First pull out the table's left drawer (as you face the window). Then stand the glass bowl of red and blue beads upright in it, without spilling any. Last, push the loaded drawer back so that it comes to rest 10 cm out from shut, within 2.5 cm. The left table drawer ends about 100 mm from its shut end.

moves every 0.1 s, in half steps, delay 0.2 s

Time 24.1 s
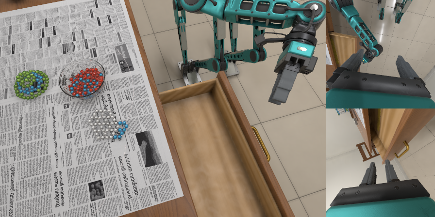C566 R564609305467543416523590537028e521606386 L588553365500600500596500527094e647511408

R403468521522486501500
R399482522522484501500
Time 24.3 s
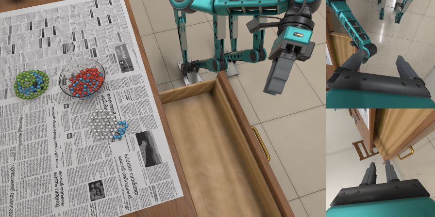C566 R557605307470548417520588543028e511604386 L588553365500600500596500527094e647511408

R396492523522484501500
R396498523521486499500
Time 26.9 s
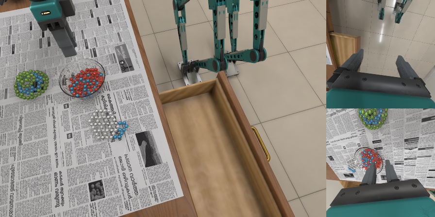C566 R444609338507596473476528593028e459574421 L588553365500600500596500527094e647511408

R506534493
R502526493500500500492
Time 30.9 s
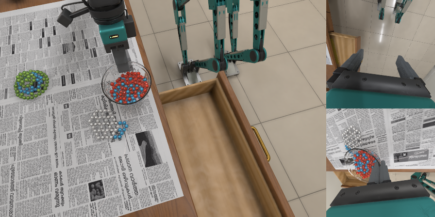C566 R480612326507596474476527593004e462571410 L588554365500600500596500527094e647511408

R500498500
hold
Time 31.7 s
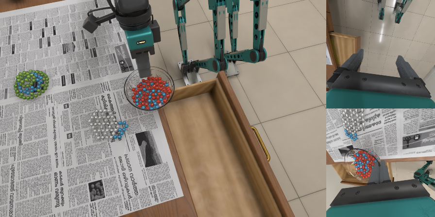C566 R494612321506596473475527593004e467578403 L588554365500600500596500527094e647511408

hold
R545498488
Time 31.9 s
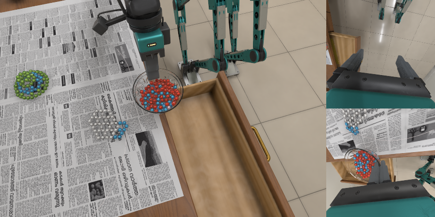C566 R494612321507596473475528593004e467578403 L588553365500600500596500527094e647511408

R583498476
R563498481
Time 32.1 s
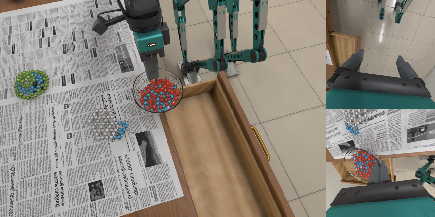C566 R498612320507596473475528593004e469579401 L588553365500600500596500527094e647511408

R521498494
hold
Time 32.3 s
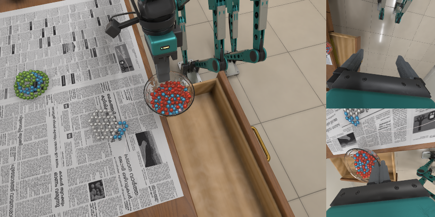C566 R505612318507596473475527593004e474582396 L588554365500600500596500527094e647511408

R500498500
R508498497
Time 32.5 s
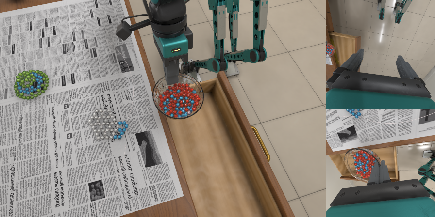C566 R506612318507596473475528593004e474582396 L588553365500600500596500527094e647511408

R543502489
R575508479
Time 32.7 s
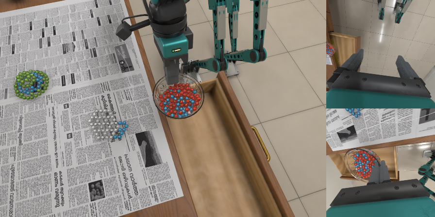C566 R506612318507596473475528593004e474582396 L588553365500600500596500527094e647511408

R558506483
R521500494
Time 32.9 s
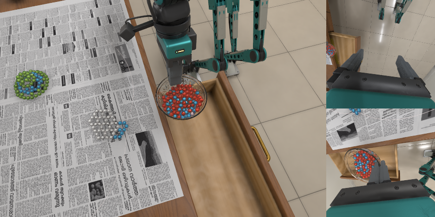C566 R512612316507596473475528593004e479584392 L588553365500600500596500527094e647511408

hold
R500498500
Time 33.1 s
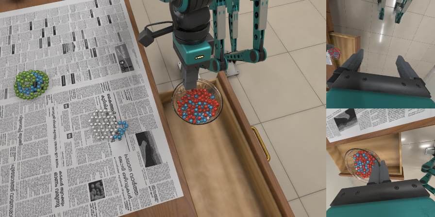C566 R517613314507596473475528593004e481585390 L588553365500600500596500527094e647511408

R502504499
R523538498
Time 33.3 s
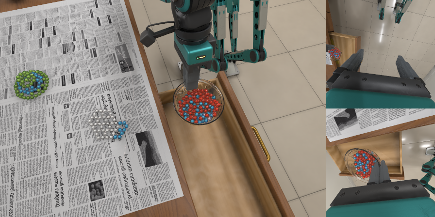C566 R517613315507596473475528593004e481585390 L588553365500600500596500527094e647511408

R541570496
R531554497
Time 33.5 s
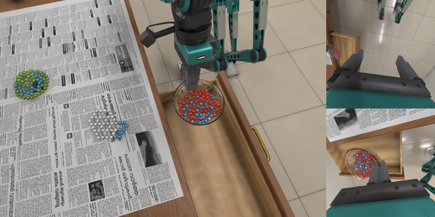C566 R519617314507596473475528593004e482587390 L588553365500600500596500527094e647511408

hold
hold
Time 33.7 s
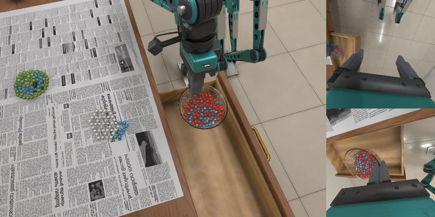C566 R523624314507596474475527593004e484590390 L588554365500600500596500527094e647511408

R500498500
R502506499
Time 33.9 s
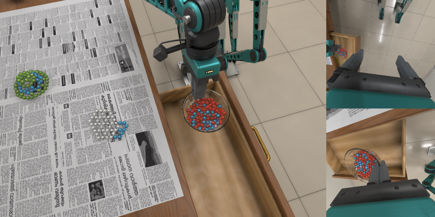C566 R523624314507596473475528593004e484590390 L588553365500600500596500527094e647511408

R505544502
R508580504
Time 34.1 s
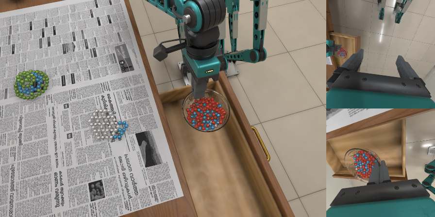C566 R523624314507596473475528593004e484590390 L588553365500600500596500527094e647511408

R505560502
R502516499
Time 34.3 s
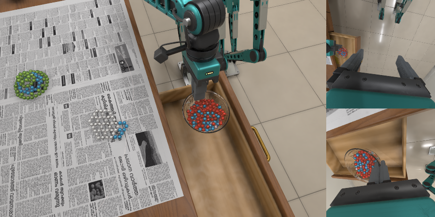C566 R524633314507596474475527593004e485593392 L588553365500600500596500527094e647511408

hold
hold
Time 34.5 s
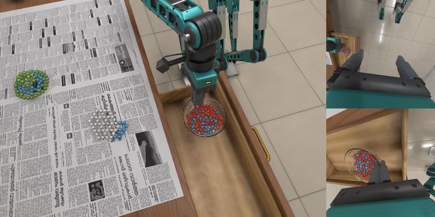C566 R524636314507596473475528593004e485594393 L588553365500600500596500527094e647511408

hold
hold
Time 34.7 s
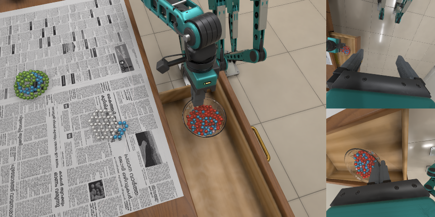C566 R524636314507596473475528593004e485594392 L588553365500600500596500527094e647511408

hold
R500496500
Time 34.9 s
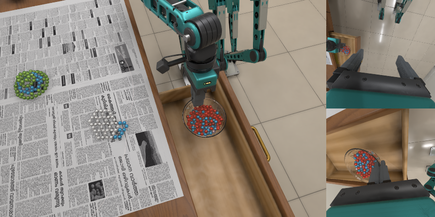C566 R524636314507596473475528593004e485594392 L588553365500600500596500527094e647511408

hold
hold
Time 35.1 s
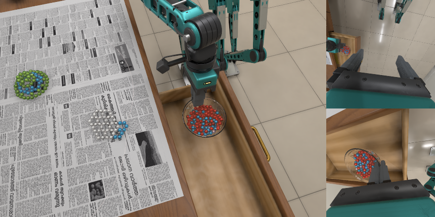C566 R524636314507596473475528593004e485593392 L588553365500600500596500527094e647511408

hold
R500546500
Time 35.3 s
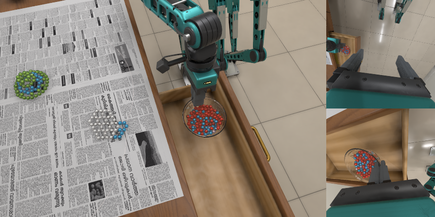C566 R524635314507596473475528593004e485593392 L588553365500600500596500527094e647511408

R502584499
R503564501
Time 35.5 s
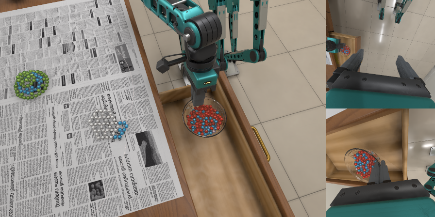C566 R524639314507596473476528593004e486595393 L588553365500600500596500527094e647511408

R500518500
hold
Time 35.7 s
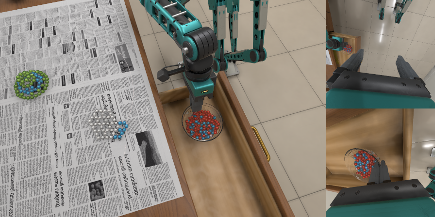C566 R525647314507596474475527593004e487597394 L588554365500600500596500527094e647511408

hold
R500508500
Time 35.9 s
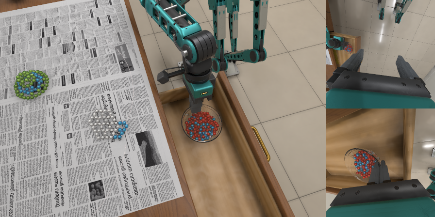C566 R525647314507596473475528593004e487597394 L588553365500600500596500527094e647511408

R500514500
R500510500
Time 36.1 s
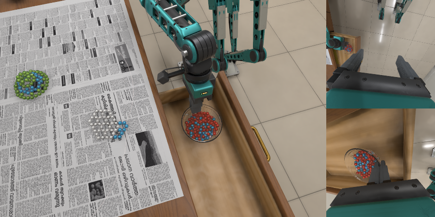C566 R525649314507596473475528593004e487597394 L588553365500600500596500527094e647511408

hold
hold
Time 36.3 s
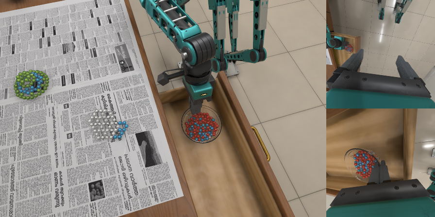C566 R525650314507596473475528593004e487598394 L588553365500600500596500527094e647511408

R500502500500500500516
hold
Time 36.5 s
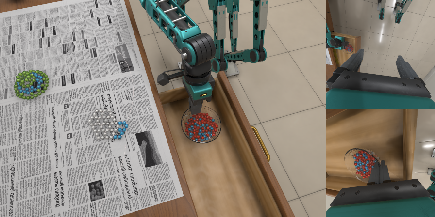C566 R525650314507596473475528593004e487598394 L588553365500600500596500527094e647511408

hold
hold
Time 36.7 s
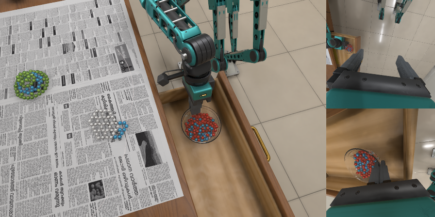C566 R525650314507596473475528593016e488598394 L588553365500600500596500527094e647511408

hold
hold
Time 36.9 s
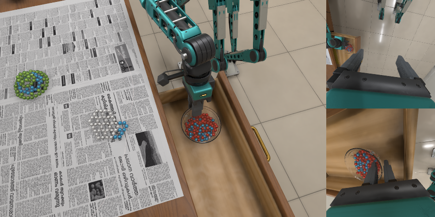C566 R525650314507596473475528593020e488598394 L588553365500600500596500527094e647511408

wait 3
R500502500
hold
R500502500
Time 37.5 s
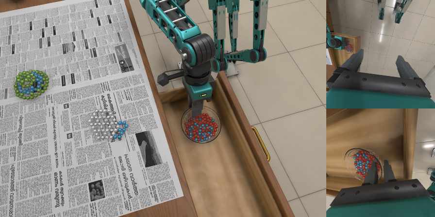C566 R525650314507596473475528593020e488598394 L588553365500600500596500527094e647511408

hold
hold
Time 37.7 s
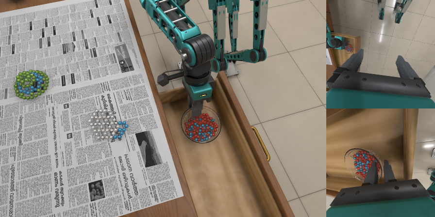C566 R524650314507596473475528593020e488598394 L588553365500600500596500527094e647511408

R497468510
R498434518
R513414517
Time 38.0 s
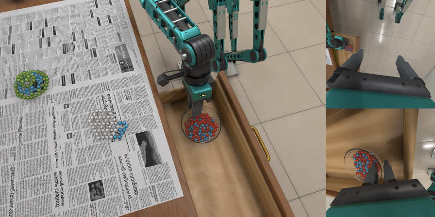C566 R525650315507596474475527593020e486597395 L588553365500600500596500527094e647511408

R528414513
R522446507
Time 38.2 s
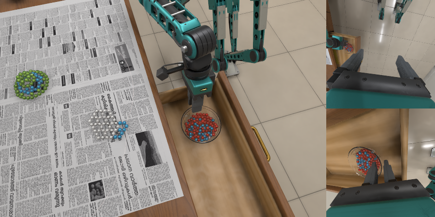C566 R524641317507596473475528593020e484594394 L588553365500600500596500527094e647511408

R507482502
hold
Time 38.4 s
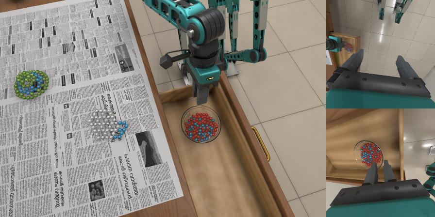C566 R528632318507596473475528593020e485593393 L588553365500600500596500527094e647511408

hold
R521498494499500503500
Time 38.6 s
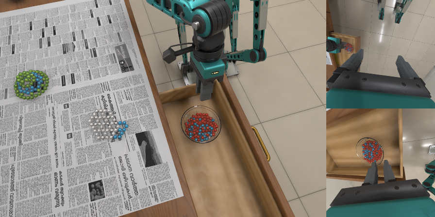C566 R528631318507596473475528593020e485593393 L588553365500600500596500527094e647511408

R545494490498500507500
R567492486498500511500
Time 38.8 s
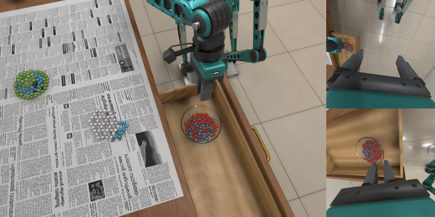C566 R529631318507596473475528593020e486593391 L588553365500600500596500527094e647511408

R580490481496500512500
R587490481496500512500
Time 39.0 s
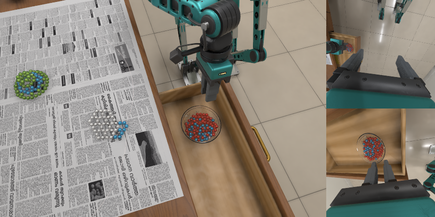C566 R535630316504596473474527593020e492594387 L588553365500600500596500527094e647511408

R587490481496500512500
R587492481495500515500
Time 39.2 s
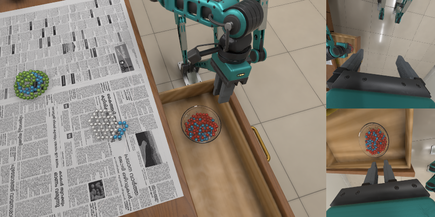C566 R544629314499596471473527592020e501594382 L588553365500600500596500527094e647511408

R583498482495500515500
R557530486497500510500
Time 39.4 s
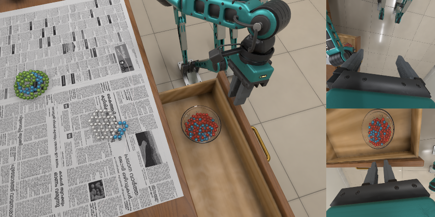C566 R554628312494595470472527592020e510593378 L588553365500600500596500527094e647511408

R525560487
R494558489498500501500
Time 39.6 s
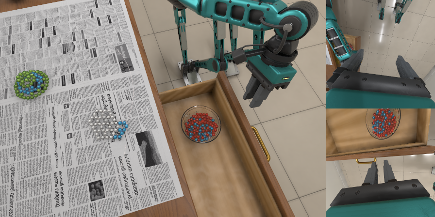C566 R563629310489594468470527591020e517593376 L588553365500600500596500527094e647511408

R478536493
R482518496
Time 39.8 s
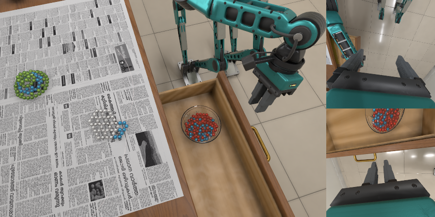C566 R564636309488594468470527592020e518595377 L588553365500600500596500527094e647511408

hold
hold
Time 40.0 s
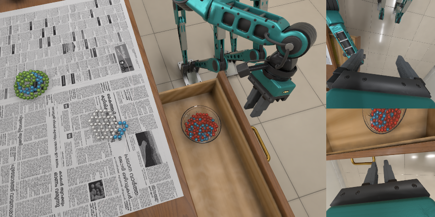C566 R561640308488594468470528591020e517596378 L588553365500600500596500527094e647511408

hold
R455500487 L500500500
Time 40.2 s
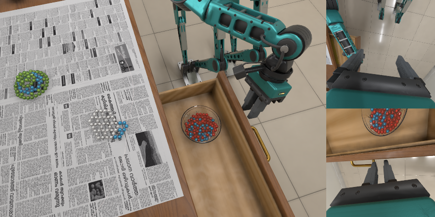C566 R561640308488594468470528591020e517596378 L588553365500600500596500527094e647511408

R414500476
R427500480
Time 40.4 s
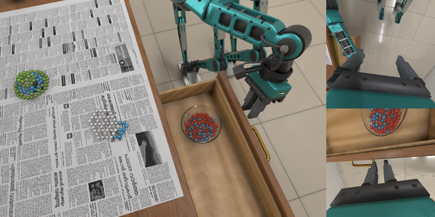C566 R560640308488594468470528591020e515595378 L588553365500600500596500527094e647511408

R471500491
hold
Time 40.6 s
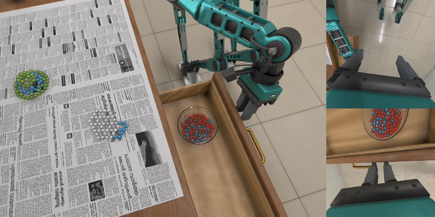C566 R550640305488594468470528591020e510595379 L588553365500600500596500527094e647511408

hold
R471498490
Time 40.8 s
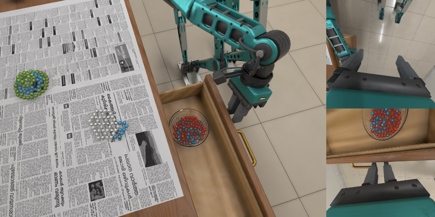C566 R549640305488594468470528591020e510595379 L588553365500600500596500527094e647511408

R440498482
R411500473
